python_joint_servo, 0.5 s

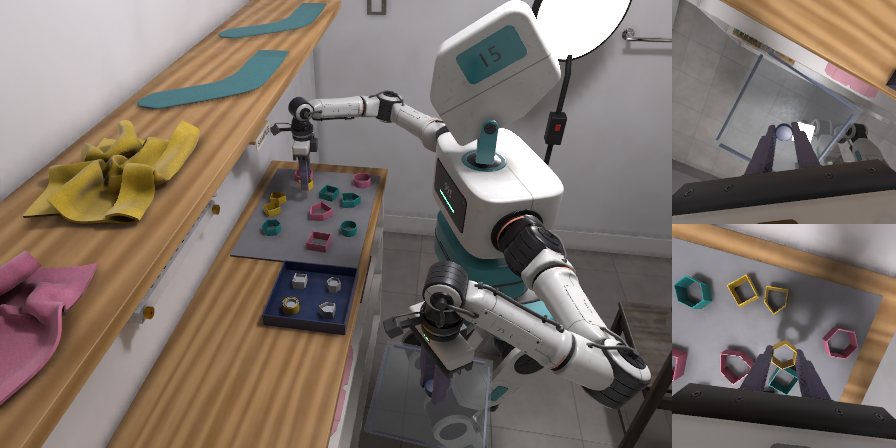R joints 84 73 -75 90 -92 100 -148, 450 -468 69, 1 0 -100, -26 -97 0, 41. L joints 122 88 -94 113 103 -116 43, 321 440 168, -1 0 -100, 25 -97 0, 29. Torso joints 316. Base. Camera 567 983 985, -12 -79 -60, -99 17 -3
right.servo_j([1.474, 1.272, -1.300, 1.568, -1.606, 1.742, -2.590])
right.gripper.move(0.041)
left.servo_j([2.125, 1.540, -1.634, 1.980, 1.803, -2.016, 0.742])
left.gripper.move(0.029)
torso.move(0.316)
base.move(0.000, 0.000, 0.000)

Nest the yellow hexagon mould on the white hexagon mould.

right.servo_j([1.506, 1.067, -1.304, 1.821, -1.546, 1.778, -2.093])
right.gripper.move(0.037)
left.gripper.move(0.019)
